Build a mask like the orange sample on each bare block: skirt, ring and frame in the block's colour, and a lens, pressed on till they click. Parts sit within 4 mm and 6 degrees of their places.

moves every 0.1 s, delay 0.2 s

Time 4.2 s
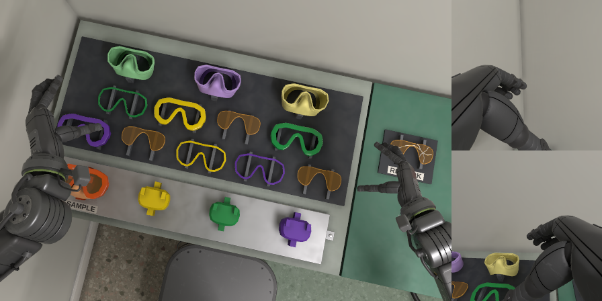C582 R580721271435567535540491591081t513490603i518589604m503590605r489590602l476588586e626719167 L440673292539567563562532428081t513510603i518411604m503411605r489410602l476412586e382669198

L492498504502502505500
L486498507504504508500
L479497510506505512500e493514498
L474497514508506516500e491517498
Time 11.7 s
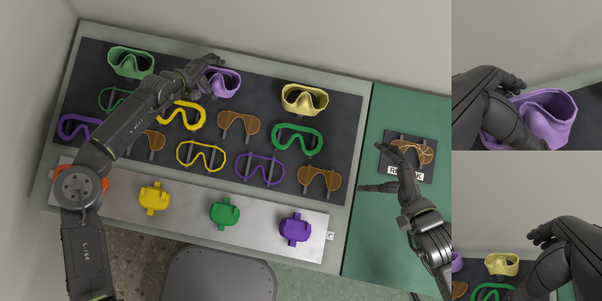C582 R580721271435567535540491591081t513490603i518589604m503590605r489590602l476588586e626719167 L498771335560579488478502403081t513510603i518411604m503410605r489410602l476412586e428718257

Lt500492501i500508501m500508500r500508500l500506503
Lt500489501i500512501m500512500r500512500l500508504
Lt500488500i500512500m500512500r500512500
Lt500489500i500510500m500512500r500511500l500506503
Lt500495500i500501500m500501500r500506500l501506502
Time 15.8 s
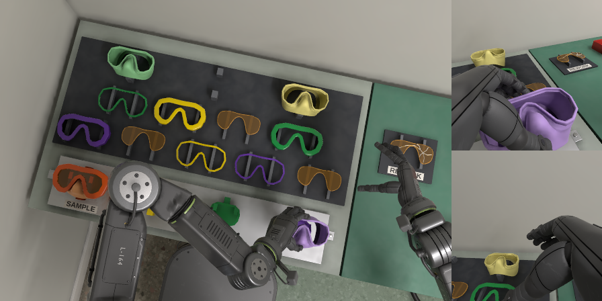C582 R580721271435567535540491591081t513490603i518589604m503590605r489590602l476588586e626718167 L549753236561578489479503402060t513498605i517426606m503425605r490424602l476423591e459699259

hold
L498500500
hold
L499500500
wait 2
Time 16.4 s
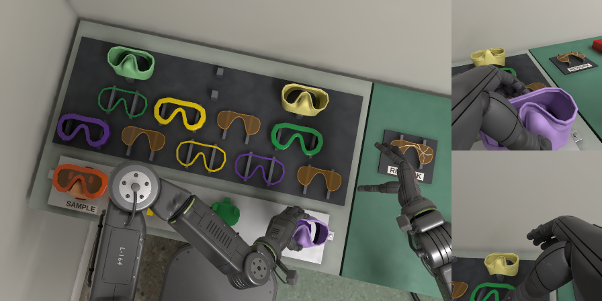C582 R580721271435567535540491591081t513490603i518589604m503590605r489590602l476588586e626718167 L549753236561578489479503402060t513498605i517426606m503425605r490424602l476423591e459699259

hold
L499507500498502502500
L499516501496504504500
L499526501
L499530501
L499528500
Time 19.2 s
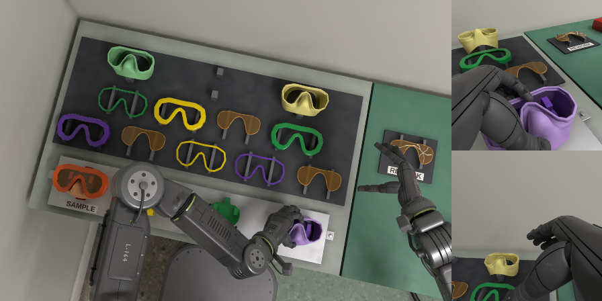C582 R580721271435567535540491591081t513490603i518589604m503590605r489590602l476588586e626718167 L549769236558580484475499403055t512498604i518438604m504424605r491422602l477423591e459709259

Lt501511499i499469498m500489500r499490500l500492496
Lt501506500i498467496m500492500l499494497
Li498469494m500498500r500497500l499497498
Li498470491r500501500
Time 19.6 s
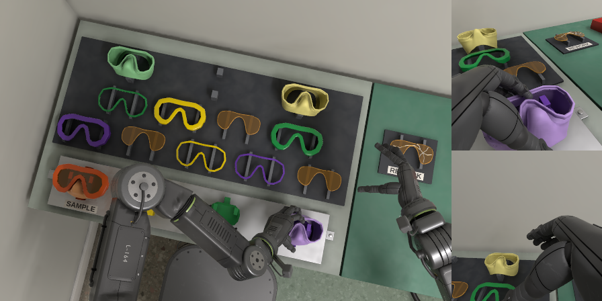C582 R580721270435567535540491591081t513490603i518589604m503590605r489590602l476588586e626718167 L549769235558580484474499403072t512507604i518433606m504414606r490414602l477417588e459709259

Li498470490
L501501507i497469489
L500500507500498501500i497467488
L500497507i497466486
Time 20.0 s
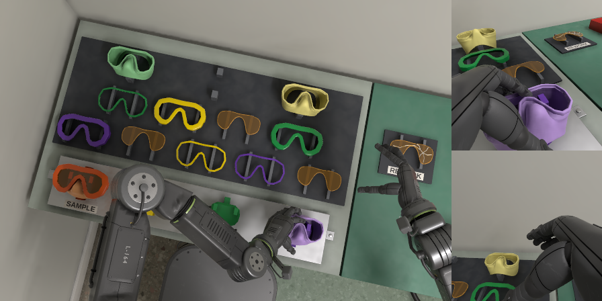C582 R580721270435567536540491591081t513490603i518589604m503590605r489590602l476588586e626719167 L549769234558580483474499404076t512509604i518429608m504412606r490412602l476414586e459709259

L500493507i497464485
L499484508i497463484
L498475508i499462482
L498466506i500467484l500498499
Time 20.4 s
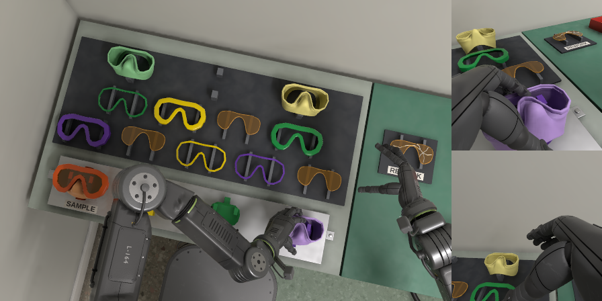C582 R581721270435567536540491591081t513490603i518589604m503590605r489590602l476588586e626719167 L549768234557580483474498404077t512509604i516427608m504412606r490412602l476414586e459709259

L499461500i502490494m500504500l501501501
L499469497i502513507
L499482497i502517509
L499494499i501513506
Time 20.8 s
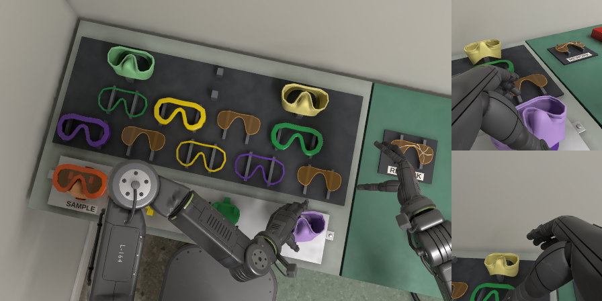C582 R580721271435567535540491591081t513490603i518589604m503590605r489590602l476588586e626719167 L549758237557580484475499403081t512509604i516394595m503412605r490412602l476412585e458701260

Li501505502
hold
hold
L501501501498497504500t500502500i500496499m500498501r500498500l500498499
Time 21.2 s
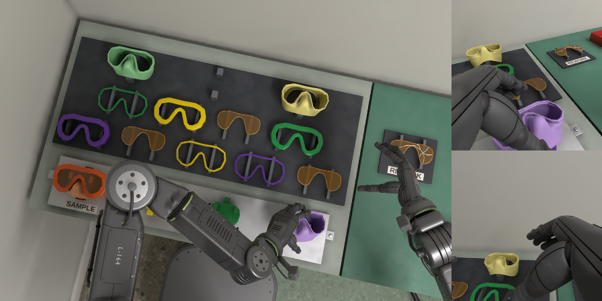C582 R580721271435567535540491591081t513490603i518589604m503590605r489590602l476588586e626718167 L549754236557581484475499403081t512509604i517414605m503413605r490412602l477414587e457699259

L503503504495492508500
L506505507493489512500m500498500e523483494
L506507507492488514500e528476491
L506508508493488515500e530474489
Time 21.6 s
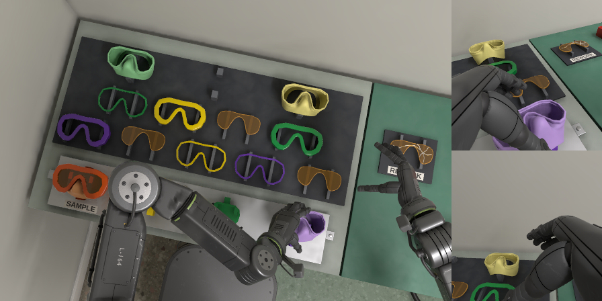C582 R580721271435567535540491591081t513490603i518589604m503590605r489590602l476588586e626718167 L550755237553583484481494402081t512510603i518411604m503411606r490410602l477412586e459698259

L505508507493488515500e528481489
L504511505494489512500
L501514501495492509500e515508497
L499516499497495505500e508518501
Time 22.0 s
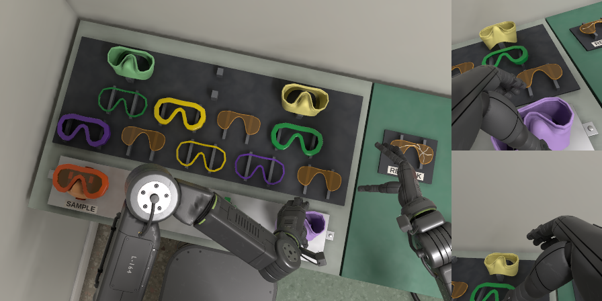C582 R581721271435567535540491591081t513490603i518589604m503590605r489590602l476588586e626718167 L552758240540590483497483401081t513510603i518411604m503410605r490410602l477412586e469690256

L497515497e502520503
L497512497e501515502
L498508497e501511501
L498505498
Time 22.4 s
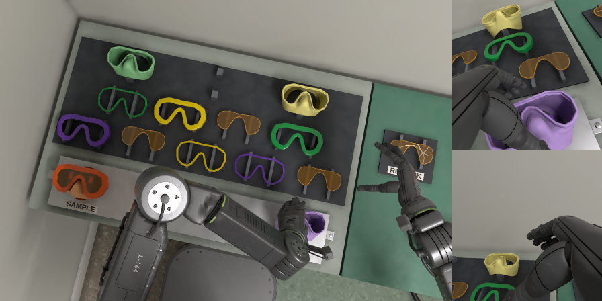C582 R580721271435567535540491591081t513490603i518589604m503590605r489590602l476588586e626718167 L552763240536592482504479402081t513510603i518411604m503410605r490410602l477412586e473694255

hold
hold
hold
hold
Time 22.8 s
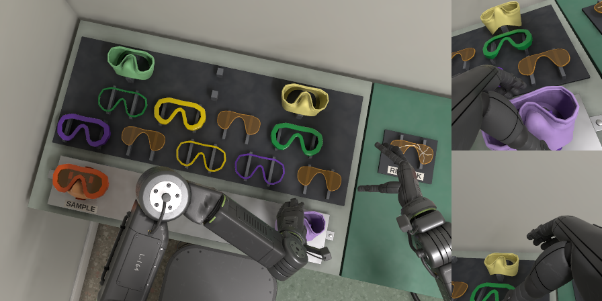C582 R581721271435567535540491591081t513490603i518589604m503590605r489590602l476588586e626719167 L551765240536592482504479402081t513510603i518411604m503410605r490410602l477412586e473697256

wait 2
Lt500492501i500507501m500505500r500506500l500503502
Lt500486501i500513501m500510500r500511500l500507504
Lt500485501i500514501m500512500r500513500l500509504
Lt500489500i500512500m500512500r500513500l500510504
Lt500499500i500501500m500507500r500506500l500508503
Lt500494500i500503500m500499500r500501500l500503502
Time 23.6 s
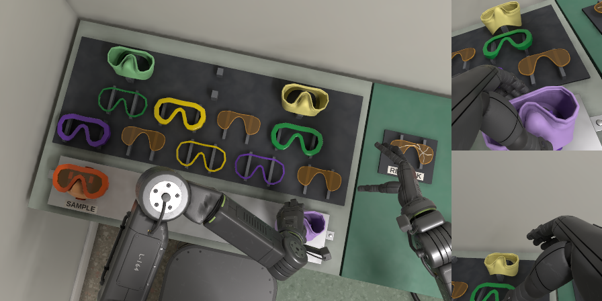C582 R580721271435567535540491591081t513490603i518589604m503590605r489590602l476588586e626719167 L551765240536592482504480402066t513499605i518422605m503419605r490420602l477418589e473697256

Lt500485500i500505500m500498500r500501500
Lt501478499i500509500m501500500r500502500
L499498498t500480499l501501500
L499496499t500478498i500511500m500505500
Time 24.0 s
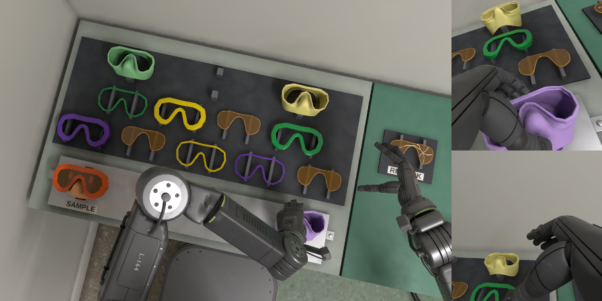C582 R580721271435567535540491591081t513490603i518589604m503590605r489590602l476588586e626719167 L551765240536592482504480402062t513498604i518424605m503423605r490424602l476423591e473697256

L500492499
L500485499i499512500e501481497
L499476498m500503500r500503500e501472495
L498467498t498480498e499461492
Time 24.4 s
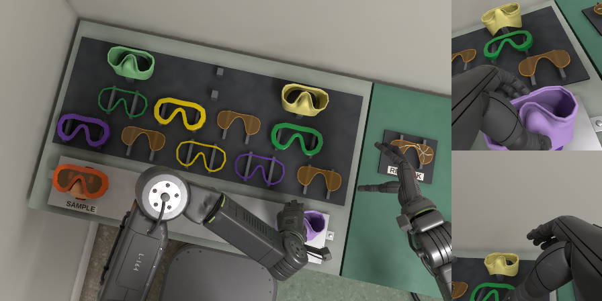C582 R581721271435567535540491591081t513490603i518589604m503590605r489590602l476588586e626719167 L551764240536592482504480402059t514496604i518424605m503424605r490424602l476423591e472696256

L498465498502502499500e496461491
L496473496506506496500e492470494
L495486494509510493500e492483497
L494496492511513491500t496480498
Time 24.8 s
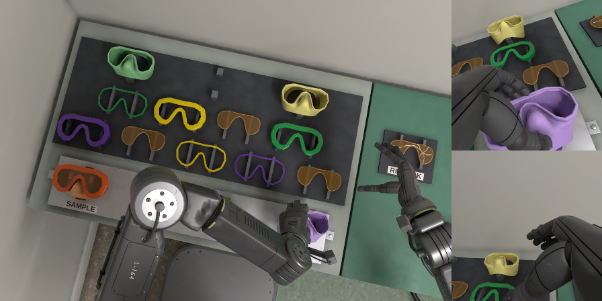C582 R581721271435567535540491591081t513490603i518589604m503590605r489590602l476588586e626718167 L551753239536592483503481402059t514496604i517425605m503425605r489424602l476423591e472684253

L494501491511514490500
L493504491511514490500
L494504492510511491500
L496502494506507494500t496480498i500504500m501504499r501503500l502501500
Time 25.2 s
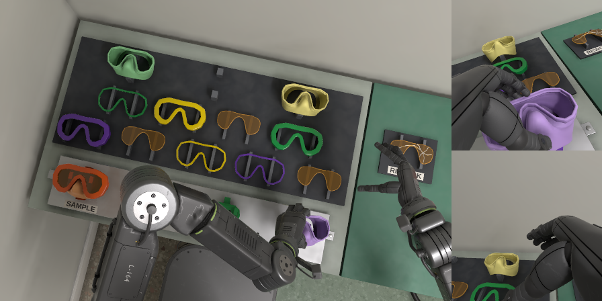C582 R580721271435567535540491591081t513490603i518589604m503590605r489590602l476588586e626718167 L550752237544589489487494401057t514496604i517428605m503424606r489424602l476423591e469680253

L498500496503503497500
hold
hold
hold
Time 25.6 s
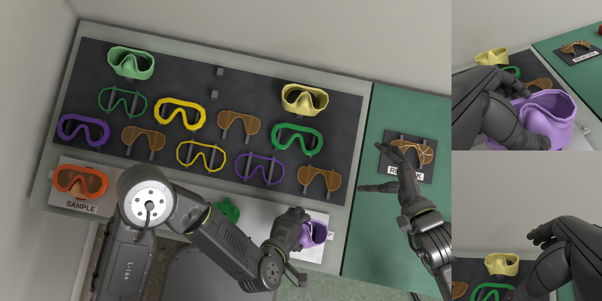C582 R580721271435567535540491591081t513490603i518589604m503590605r489590602l476588586e626718167 L549752235549587492478503402057t513496604i518429605m503424605r490424602l477422591e467682254

L498502500502501496500
L497504500504502492500
L496505500504503490500
L496505499504503491500
L497506499
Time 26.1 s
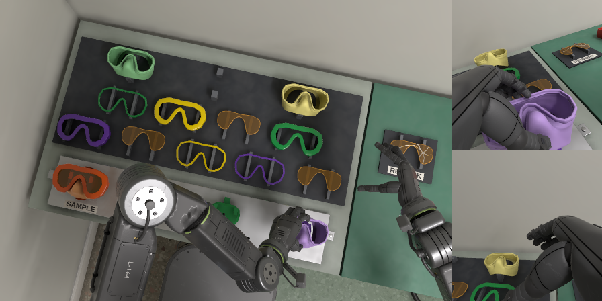C582 R581721271435567535540491591081t513490603i518589604m503590605r489590602l476588586e626718167 L549753236552585493477506403057t513495604i518429605m503424605r490424602l477422591e467683255

L498509498
L499512499
L499515499
L499517499
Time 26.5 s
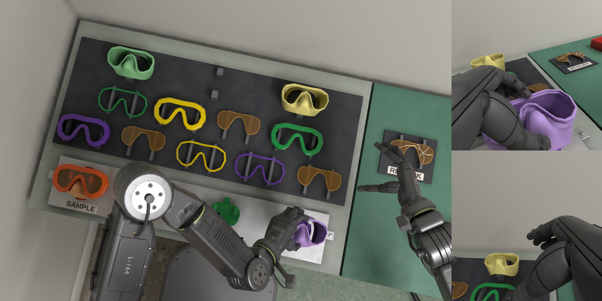C582 R580721271435567535540491591081t513490603i518589604m503590605r489590602l476588586e626718167 L548755236558581494475511404057t513495604i518429605m503424605r490424602l477422591e465688256

L499517499
L498517499t496480498m502505499l500501501
L498516500
L499513499
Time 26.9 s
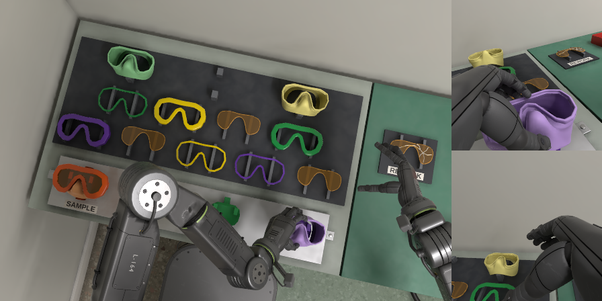C582 R581721271435567535540491591081t513490603i518589604m503590605r489590602l476588586e626718167 L549761235558581494475511404057t513495604i518429605m503424605r490424602l477422591e467693257

L499511499l501501500
L499508499i499505500l501505502
L499506500
L498504500
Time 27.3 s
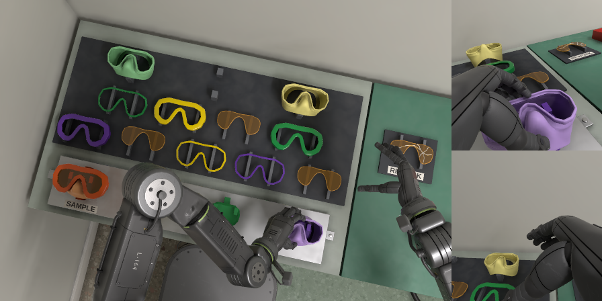C582 R581721271435567535540491591081t513490603i518589604m503590605r489590602l476588586e626718167 L549766235559581494475511404057t512495604i518429605m504423605r490424602l476421590e468697257

L498503500t499480499l501501500
hold
hold
L499500499
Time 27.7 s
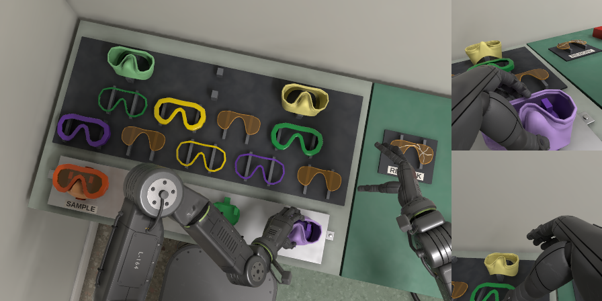C582 R580721271435567535540491591081t513490603i518589604m503590605r489590602l476588586e626718167 L549768236558581494475511404057t511495604i518429605m504423605r490424602l476422591e468698257

hold
Ll501502501
Lt498485499i499504500m500504500r500502500l501501501
Lt499495500i500501500m500501500r500501500l501500500
Lt500501500i500499500m500499500r500499500l500499500
Lt500501500i500498500m500499500r500499500l500499499
Lt500502500i500498500m500498500r500498500l500498499
Lt499502500i500497500m500497500r500497500l500497499
Lt499506500i500492500m500494500r500494500l500496498
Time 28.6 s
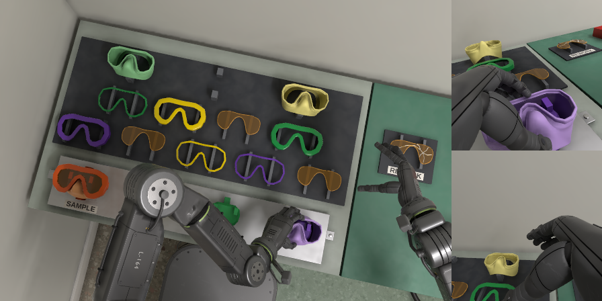C582 R580721271435567535540491591081t513490603i518589604m503590605r489590602l476588586e626718167 L548769236558581494475511404060t513497605i518428605m504422605r490423602l477421590e468699257

Lt500510499i499483499m500490500r500490500l500490495
Lm500493500l500493496
Li500493499
Ll500499499
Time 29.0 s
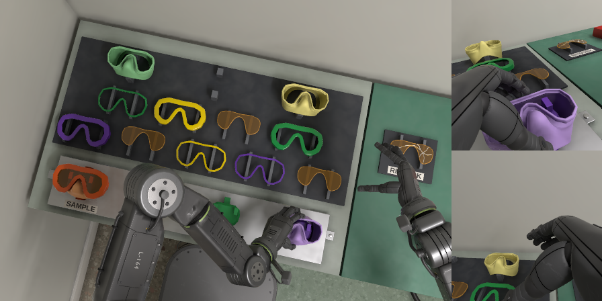C582 R581721271435567535540491591081t513490603i518589604m503590605r489590602l476588586e626718167 L548769236558581494475511404074t512503605i518419606m504416605r490417602l477419589e468699257

Li500501500l500501501
hold
Ll500501501
L499498499l500499500
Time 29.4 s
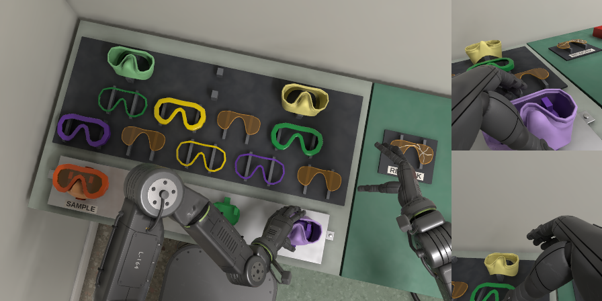C582 R580721271435567535540491591081t513490603i518589604m503590605r489590602l476588586e626718167 L548769236558581494475511404081t513508604i518412605m504412605r490412602l477413586e468699257

L499497499
L499496499
L499493500e500492499
L499489500
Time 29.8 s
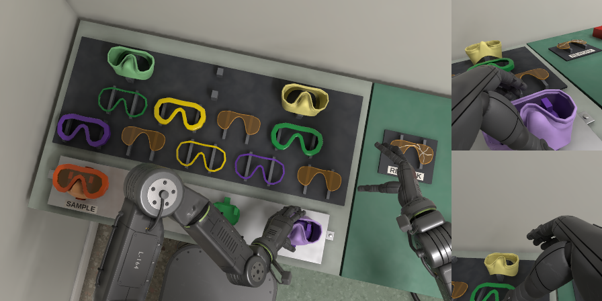C582 R580721271435567535540491591081t513490603i518589604m503590605r489590602l476588586e626718167 L548768235558581494475511404081t513508604i517413605m504412605r490412602l477414587e468698257

L499481499
L499474499
L499467499
L499465499
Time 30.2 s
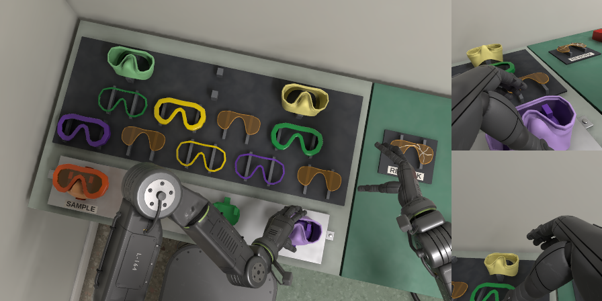C582 R581721271435567535540491591081t513490603i518589604m503590605r489590602l476588586e626719167 L548765236558581494476511404081t513508604i517413605m504412605r490412602l477414587e468695257

L499474499
hold
hold
L499499500
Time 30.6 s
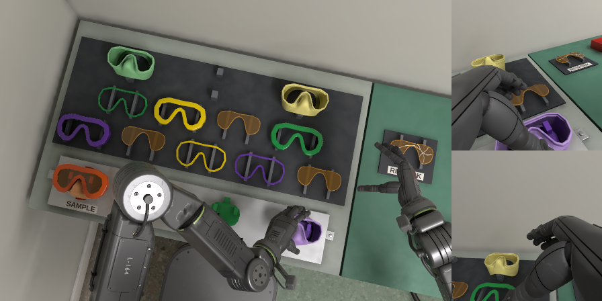C582 R580721271435567535540491591081t513490603i518589604m503590605r489590602l476588586e626719167 L548754235558581494475511404081t513508604i517413605m504412605r490412602l477414587e465687256

hold
R498500501 L498498501t500501500i500499500
R494504509499499498500 L493491506t500502500i500498500m500498500r500498500l500498499
R489510520498498497500 L487483513
R483518534497497494500 L476477526e459478499
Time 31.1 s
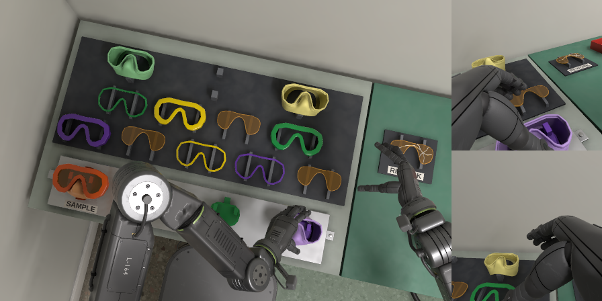C582 R580721271435567535540491591081t513490603i518589604m503590605r489590602l476588586e626719167 L548753236558581494475511404081t513509604i517412604m504412605r490412602l477414587e464686256

R477524545496496493500 L468476536t500501500e446476497
R474529551496495492500 L462476542
R473531553496495491500 L460477543
R474534552496495491500 L460478544
